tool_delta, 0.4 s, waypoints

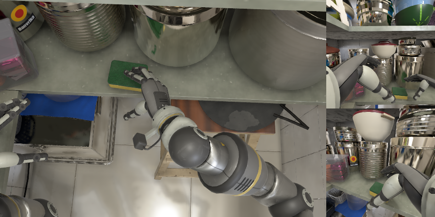R -82 709 231, -66 72 21, 4 -25 97, 81, tips 13 -9 104, 18 87 105, 3 88 105, -11 88 103, -24 87 86. L -231 581 125, 63 61 49, 28 42 -87, 81, tips 13 10 103, 18 -89 104, 3 -89 105, -11 -90 102, -24 -88 86. Camera 1825, -1 96 27, 100 1 0

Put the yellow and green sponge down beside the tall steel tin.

R500499500500500500500t500500500i500500500m501501500l500500501 L500500500
